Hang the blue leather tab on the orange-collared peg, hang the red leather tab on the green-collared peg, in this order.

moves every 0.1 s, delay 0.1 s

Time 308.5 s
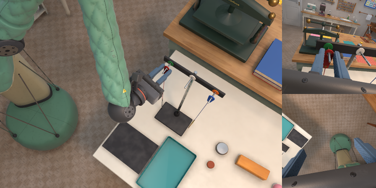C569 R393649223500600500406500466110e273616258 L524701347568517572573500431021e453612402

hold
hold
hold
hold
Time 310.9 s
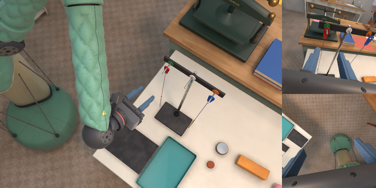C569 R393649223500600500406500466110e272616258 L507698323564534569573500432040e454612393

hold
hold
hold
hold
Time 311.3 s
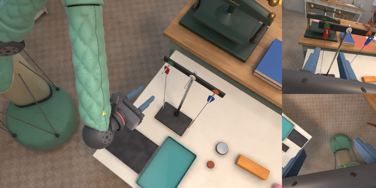C569 R393649223500600500406500466110e272616258 L507698323564534569573500432040e454612393

hold
hold
hold
hold
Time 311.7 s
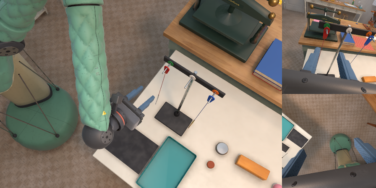C569 R393649223500600500406500466110e272616258 L507698323564534569573500432040e454612393

hold
hold
hold
hold
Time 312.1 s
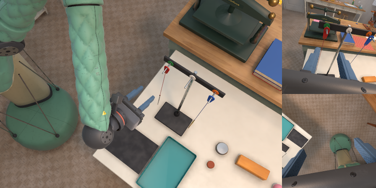C569 R393649223500600500406500466110e272616258 L507698323564534569573500432040e454612393

hold
hold
hold
hold
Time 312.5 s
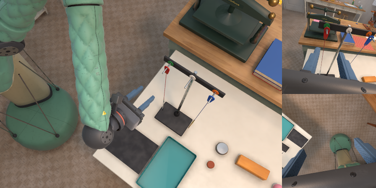C569 R393649223500600500406500466110e272616258 L507698323564534569573500432040e454612393

hold
hold
hold
hold
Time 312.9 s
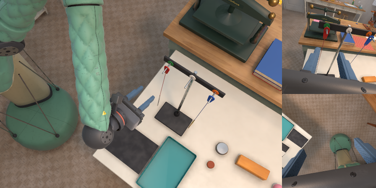C569 R393649223500600500406500466110e272616258 L507698323564534569573500432040e454612393

hold
hold
hold
hold
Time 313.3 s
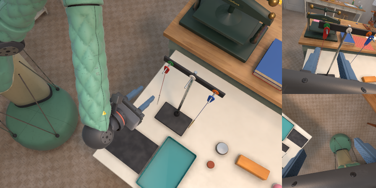C569 R393649223500600500406500466110e272616258 L507698323564534569573500432040e454612393

hold
hold
hold
hold
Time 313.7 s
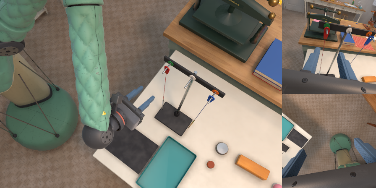C569 R393649223500600500406500466110e272616258 L507698323564534569573500432040e454612393

hold
hold
hold
hold
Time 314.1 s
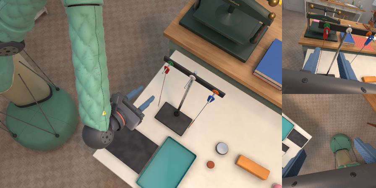C569 R393649223500600500406500466110e272616258 L507698323564534569573500432040e454612393

hold
hold
hold
hold
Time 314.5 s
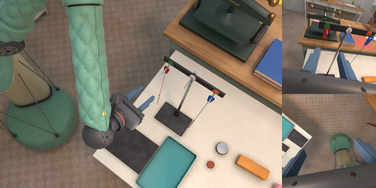C569 R393649223500600500406500466110e272616258 L507698323564534569573500432040e454612393

hold
hold
hold
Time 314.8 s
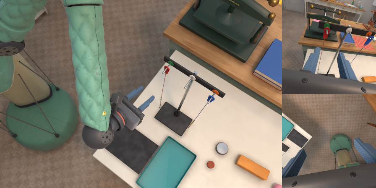C569 R393649223500600500406500466110e272616258 L507698323564534569573500432040e454612393

hold
hold
hold
hold
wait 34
done
